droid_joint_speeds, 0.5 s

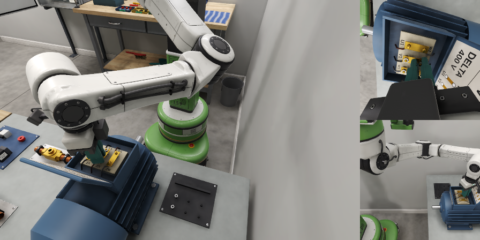R joints -67 66 82 101 -67 -101 -151, 764 108 263, 0 0 -100, 86 50 0, 9. Torso joints 562. Base. Camera 928 402 664, -64 -28 -71, -39 92 0

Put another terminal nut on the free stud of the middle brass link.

[0.00, 0.15, 0.15, -0.02, -0.14, 0.16, 1.43, 1.00, -0.001, 0.000, 0.000, 0.000]
